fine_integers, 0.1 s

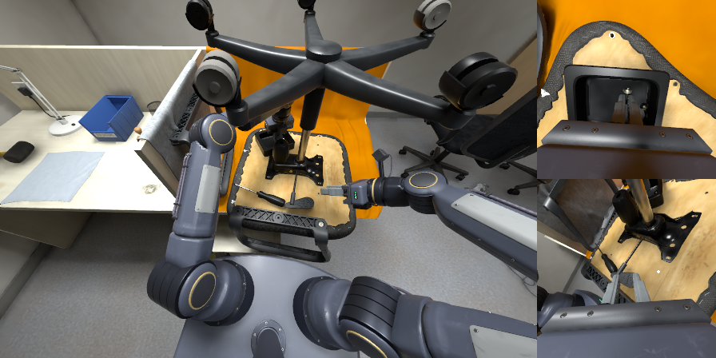R 351 -123 193, 32 70 -64, 59 -68 -44, 23. L 659 65 94, 10 7 -99, 49 -87 -1, 4. Base. Head 9 54. Camera 44 10 649, 57 9 -81, 15 -99 0
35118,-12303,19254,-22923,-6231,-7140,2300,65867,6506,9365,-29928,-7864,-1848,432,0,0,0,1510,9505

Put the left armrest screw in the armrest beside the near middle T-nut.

35241,-10678,19404,-22822,-5762,-6891,2300,65730,6342,10881,-29928,-7866,-1852,43,17,1,0,1495,9506
